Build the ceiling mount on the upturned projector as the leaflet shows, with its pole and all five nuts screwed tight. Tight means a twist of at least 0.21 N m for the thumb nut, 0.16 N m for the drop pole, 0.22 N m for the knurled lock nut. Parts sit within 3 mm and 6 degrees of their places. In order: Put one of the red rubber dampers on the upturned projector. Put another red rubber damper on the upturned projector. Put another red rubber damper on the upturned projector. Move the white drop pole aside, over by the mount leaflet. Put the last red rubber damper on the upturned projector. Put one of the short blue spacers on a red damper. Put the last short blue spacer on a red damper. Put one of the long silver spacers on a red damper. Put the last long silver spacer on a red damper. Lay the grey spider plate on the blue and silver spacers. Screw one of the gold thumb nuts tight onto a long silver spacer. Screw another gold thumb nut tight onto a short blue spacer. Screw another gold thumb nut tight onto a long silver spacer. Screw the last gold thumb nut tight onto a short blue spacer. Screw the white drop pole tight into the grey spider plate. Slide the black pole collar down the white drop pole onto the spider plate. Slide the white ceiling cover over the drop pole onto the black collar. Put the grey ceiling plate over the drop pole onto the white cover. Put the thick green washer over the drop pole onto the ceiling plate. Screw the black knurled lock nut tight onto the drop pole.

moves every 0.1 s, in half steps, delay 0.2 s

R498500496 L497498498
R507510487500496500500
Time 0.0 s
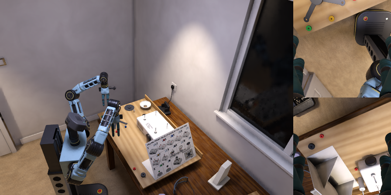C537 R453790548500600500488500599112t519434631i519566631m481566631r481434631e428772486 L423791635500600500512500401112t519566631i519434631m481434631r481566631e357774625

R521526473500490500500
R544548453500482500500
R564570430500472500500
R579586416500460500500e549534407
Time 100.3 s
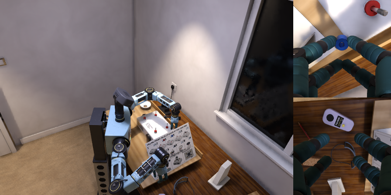C537 R530812463500600500454501589032t519476631i519524631m481524631r481476631e470787426 L565838603502600501517499599011t519513631i519486631m481495628r481507628e514792661

L367460473501578503500e476482519
L397488480500558504500i500520491m500509495r500491496e484492512
Re503504499 L432516488500540504500t500489496e489504508
L464524494500522504500r500490495
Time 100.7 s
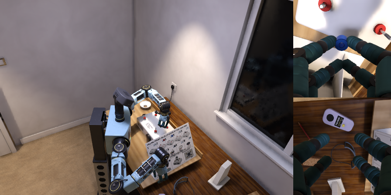C537 R530812463500600499454501589032t519476631i519524631m481524631r481476631e470787426 L543830599502600500564498577011t519513630i519485631m481495628r481507628e508789666

L483518498t500491497i500517493m500507497r500493497
Lt500494498i500511495m500501499r500499499
Lt500495498i500509496m500499500r500501500
hold
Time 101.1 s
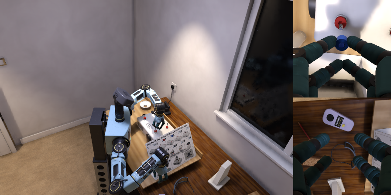C537 R530812463500600499454501589032t519476631i519524631m481524631r481476631e470788426 L534833597501600500576499565011t519513631i519486631m481495628r481507628e507790667

Li500509497
L496500503i500510496m500502499r500498499
L494504506t500494498i500511496
L492506507
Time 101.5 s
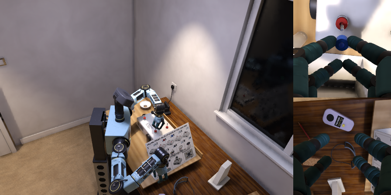C537 R530812463500600499454501589032t519476631i519524631m481524631r481476631e470788426 L534833597500600500576500565012t519514631i519485631m481494628r481508628e507790667

L491508509r500498499
L490508510m500502499
L490508510
L491508509
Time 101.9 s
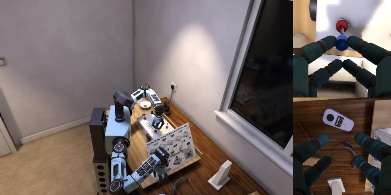C537 R530812463500600499454501589032t519476631i519524631m481524631r481476631e470788426 L533834598500600500576500565012t519514631i519485631m481494628r481508628e506790668

L492510507
L495512504
L496512503
L497512501
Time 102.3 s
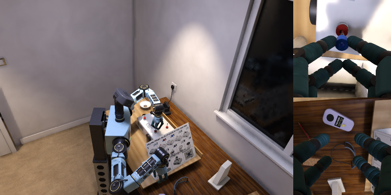C537 R530812463500600499454501589032t519476631i519524631m481524631r481476631e470788426 L532836599500600500576500565012t519514631i519485631m481494628r481508628e504790669

L497514501
L497514501
L497514501
L497512501
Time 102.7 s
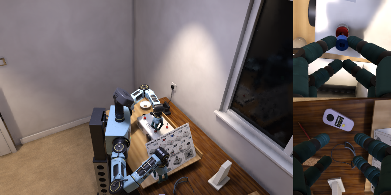C537 R530812463500600499454501589032t519476631i519524631m481524631r481476631e470788426 L532838599500600500576500565012t519514631i519486631m481494628r481508628e504791670

L497514501
L497514501
L497514501
L497514501
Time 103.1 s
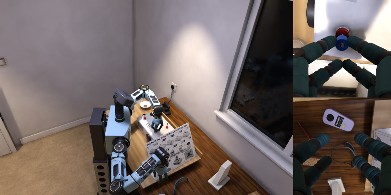C537 R530812463500600499454501589032t519476631i519524631m481524631r481476631e470788426 L532840599500600500576500565012t519514631i519486631m481494628r481508628e503792670

L497514501
L497514501
L499514502
L497512501
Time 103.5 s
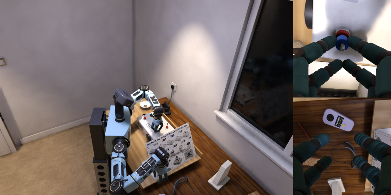C537 R530812463500600499454501589032t519476631i519524631m481524631r481476631e470788426 L532843599500600500576500565012t519514631i519486631m481494628r481508628e503793670

L497512501
L497510501
hold
Lt500492497i500513495m500504498r500496498
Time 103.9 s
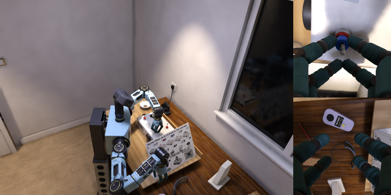C537 R530812463500600499454501589032t519476631i519524631m481524631r481476631e470788426 L532845599500600500576500565011t519514631i519486631m481494628r481508628e503794670

L499504502t500490496i500515494m500507497r500493497
Lt500489495i500517493m500509496r500491496
Lt500487495i500519491m500511495r500489495
Lt500490496i500516493m500509496r500491496
Lt500497499i500505498m500503499r500497499
L499500502t500502500i500499500m500498500r500501500
Lt500504500i500497500m500496500r500503500
L499494502t500505500i500495500m500495500r500505500
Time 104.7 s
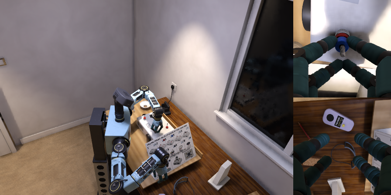C537 R530812463500600499454501589032t519476631i519524631m481524631r481476631e470788426 L532845599500600500576500565011t519513630i519486630m481495628r481507628e503794670

L498472504t500507501i500492501m500489502r500509502
L500444512i500495501m500489503r500510503
L509416542i500497500m500490502r500509502
L520402577
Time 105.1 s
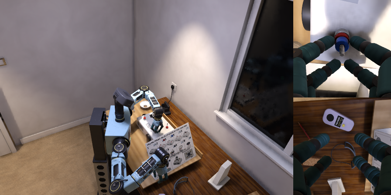C537 R530812463500600499454501589032t519476631i519524631m481524631r481476631e470788426 L532844599500600500576500565021t519519631i519481631m481489628r481512628e503794670

L527396608499500502500m500496501r500504501
L532396629
L534398637
L533400639
